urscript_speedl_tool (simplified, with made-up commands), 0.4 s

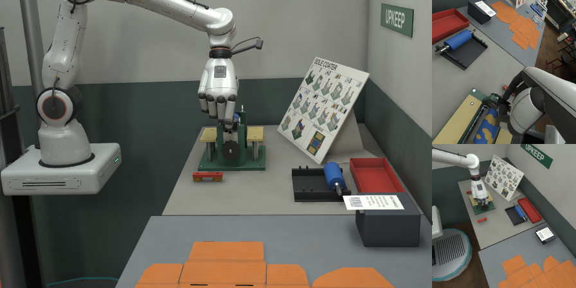R 21 399 1542, 2 97 25, -10 25 -96, 5, tips 24 48 155, 25 85 157, 9 62 90, -14 58 81, -31 59 73. Base. Camera 532, -1 28 96, 100 5 0

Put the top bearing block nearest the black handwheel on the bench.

speedl(in_tool([0.002, -0.006, -0.031, -0.28, 0.00, 0.00]), a=5)
rq_move(255)
set_thumb([0.000, 0.000, 0.000])
set_index([0.000, 0.000, 0.000])
set_middle([0.000, 0.005, -0.004])
set_ring([0.001, 0.004, -0.001])
set_little([-0.001, 0.002, -0.002])
set_base([0.000, 0.000, 0.000])
